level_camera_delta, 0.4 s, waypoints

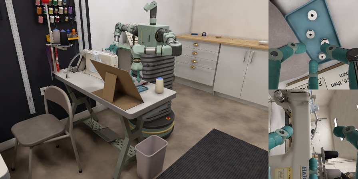R -233 409 2020, -9 -9 -99, -52 -85 12, 80, tips 0 -48 147, 41 24 147, -42 24 147. L 23 540 1474, 0 100 0, 69 0 -72, 30, tips 0 23 146, 20 -11 146, -20 -11 147. Base. Camera 1384, 0 39 92, 100 -1 0

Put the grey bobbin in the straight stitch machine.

R500500500500500500501t500500500i500501500m500501500 L510566507499500500501t500501501i500500500m499500500 B500500500
